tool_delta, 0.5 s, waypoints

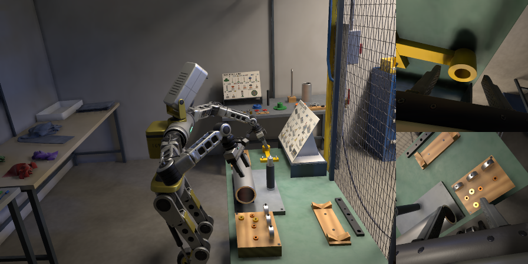R 140 676 1281, 40 91 -5, -43 14 -89, 68. L 392 941 2122, 41 91 -2, 5 0 100, 80. Base. Camera 1775, -3 35 94, 100 10 0

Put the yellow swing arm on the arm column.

R500500500 L508500518500500500501 B500500500
